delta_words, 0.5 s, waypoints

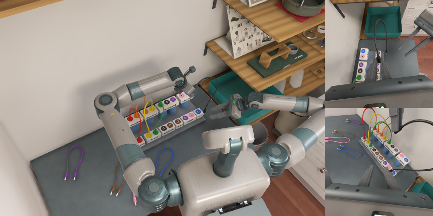R 321 1318 1021, -68 70 22, 21 -10 97, 40. L 191 1230 1082, 38 85 36, 68 0 -74, 13. Base. Camera 1559, 3 78 62, 100 -3 0

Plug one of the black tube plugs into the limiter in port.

R left 13 up 1 near 5 L left 6 down 2 near 2 tipaway 3 tipright 3 close 13 B500500500
